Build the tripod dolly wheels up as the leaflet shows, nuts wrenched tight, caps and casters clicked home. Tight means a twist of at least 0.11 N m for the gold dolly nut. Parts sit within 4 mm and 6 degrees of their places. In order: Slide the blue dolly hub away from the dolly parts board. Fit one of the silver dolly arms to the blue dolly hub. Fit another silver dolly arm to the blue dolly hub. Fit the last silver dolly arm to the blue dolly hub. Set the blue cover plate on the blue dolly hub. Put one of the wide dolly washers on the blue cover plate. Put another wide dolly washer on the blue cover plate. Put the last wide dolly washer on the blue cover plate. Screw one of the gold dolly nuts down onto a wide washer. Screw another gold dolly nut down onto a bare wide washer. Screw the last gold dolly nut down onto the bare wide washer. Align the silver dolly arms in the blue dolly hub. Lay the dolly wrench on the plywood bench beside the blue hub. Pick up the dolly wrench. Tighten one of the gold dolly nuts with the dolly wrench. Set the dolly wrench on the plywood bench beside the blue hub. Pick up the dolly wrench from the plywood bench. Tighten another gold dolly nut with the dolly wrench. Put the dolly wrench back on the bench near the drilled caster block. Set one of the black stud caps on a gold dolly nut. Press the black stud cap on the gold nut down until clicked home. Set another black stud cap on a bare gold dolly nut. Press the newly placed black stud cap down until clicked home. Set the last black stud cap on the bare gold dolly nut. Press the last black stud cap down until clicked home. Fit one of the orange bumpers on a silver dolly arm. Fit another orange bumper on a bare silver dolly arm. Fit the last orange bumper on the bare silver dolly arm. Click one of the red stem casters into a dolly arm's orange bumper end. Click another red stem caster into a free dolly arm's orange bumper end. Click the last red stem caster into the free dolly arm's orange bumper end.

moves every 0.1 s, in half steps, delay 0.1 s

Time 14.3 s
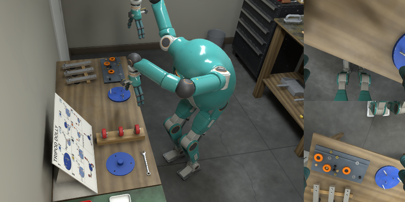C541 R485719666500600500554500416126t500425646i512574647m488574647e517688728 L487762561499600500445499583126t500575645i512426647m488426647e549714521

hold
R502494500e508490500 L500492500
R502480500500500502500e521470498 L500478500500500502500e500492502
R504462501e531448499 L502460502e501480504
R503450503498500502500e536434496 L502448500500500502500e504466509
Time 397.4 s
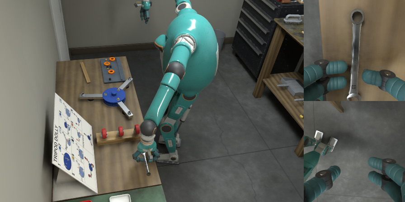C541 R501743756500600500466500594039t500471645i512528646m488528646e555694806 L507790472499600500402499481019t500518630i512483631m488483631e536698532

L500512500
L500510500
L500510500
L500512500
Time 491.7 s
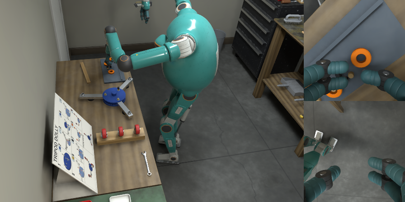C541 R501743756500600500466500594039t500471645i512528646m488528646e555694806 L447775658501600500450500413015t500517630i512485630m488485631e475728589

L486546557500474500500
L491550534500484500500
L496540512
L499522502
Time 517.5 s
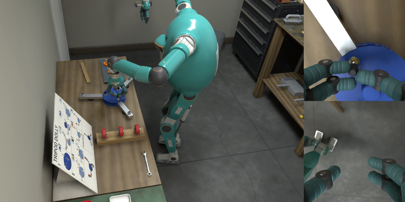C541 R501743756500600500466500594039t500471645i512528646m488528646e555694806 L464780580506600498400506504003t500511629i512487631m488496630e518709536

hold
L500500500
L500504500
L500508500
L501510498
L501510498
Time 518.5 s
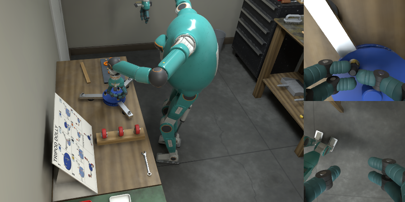C541 R501743756500600500466500594039t500471645i512528646m488528646e555694806 L464782580506600498400506504003t500511629i512487631m488496630e518710536

Li500501500
Lt500501500i500499500m500499500
Lt500502500i500498500m500497500
Lt500504500i500496500m500496500
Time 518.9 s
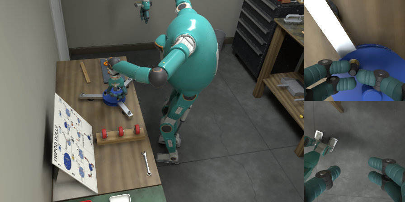C541 R501743756500600500466500594039t500471645i512528646m488528646e555694806 L464782580506600498400506504004t500512630i512486631m488495629e518710536

Lt500505500i500495500m500495500
Li500497500m500492501
Lt500502500i500501500m500493501
hold
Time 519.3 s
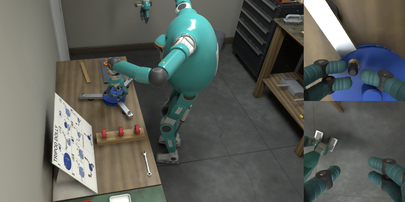C541 R501743756500600500466500594039t500471645i512528646m488528646e555694806 L464782580506600498400506504014t500516630i512482631m488489630e518710536

Lm500497500
hold
L500496500m500499500
L500490500
L500484500
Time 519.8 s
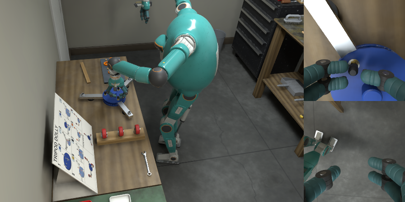C541 R501743756500600500466500594039t500471645i512528646m488528646e555694806 L464782580506600498400506504015t500517630i512485631m488485630e518710536

L500482500
L500488500
L500494500
hold
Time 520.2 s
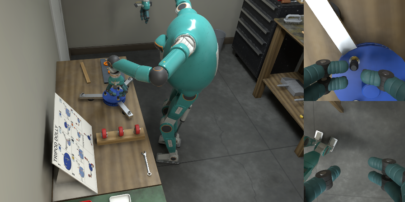C541 R501743756500600500466500594039t500471645i512528646m488528646e555694806 L464779580506600498400506504015t500517630i512485631m488485630e518709536

hold
L500500497502500504500t500496500i500505499m500504500
L501500496502500507500t500495500m500505500
L504500495502500507500t500495500i500505500
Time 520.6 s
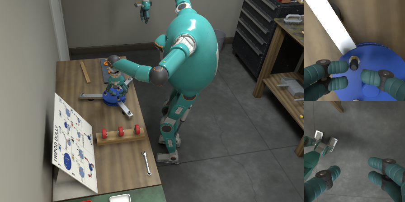C541 R500743756500600500466500594039t500471645i512528646m488528646e555694806 L464779580505600498400505504014t500516630i512485631m488485630e519708536

L504500495503500505500t500496500i500505500m500505500
L502500497502500504500t500497500i500505500m500505500
Lt500496500i500505500m500505500
Lt500496500i500504500m500505500
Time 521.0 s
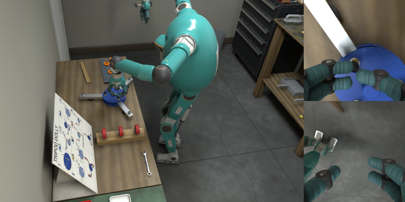C541 R501743756500600500466500594039t500471645i512528646m488528646e555694806 L464779579500600500400500504002t500510630i512492631m488491630e522706535

Lt500496500i500503500
Lt500499499i500501499m500501499
L501504498t500497497i500503498m500503498
L500508497t500495496i500505497m500505497
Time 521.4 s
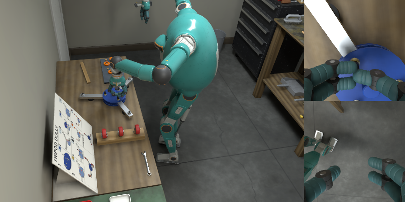C541 R501743756500600500466500594039t500471645i512528646m488528646e555694806 L464779579500600500400500504000t500507630i512495631m488495630e522706535

L500512500i500505498
L500510500t500499500i500502500m500501500
L500506500t500500501i500500501m500500501
Lt500499500i500502500m500501500
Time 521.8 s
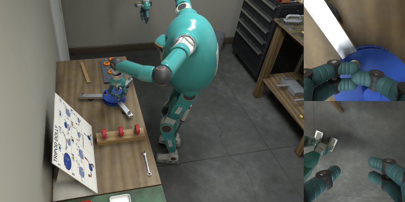C541 R501743756500600500466500594039t500471645i512528646m488528646e555694806 L464780579500600500400500504000t500505627i512497629m488497629e522706535

L500500500t500496498i500504498m500504498
hold
hold
hold
